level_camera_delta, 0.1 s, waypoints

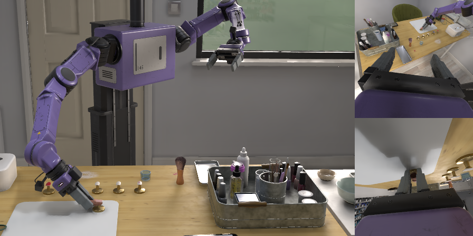R -261 706 1369, 65 76 1, -1 0 100, 18. L 179 382 1910, -43 43 -79, -86 7 51, 94. Camera 1483, 1 30 95, 100 -2 0

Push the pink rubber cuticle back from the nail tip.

R502490502500499500483 L500500500
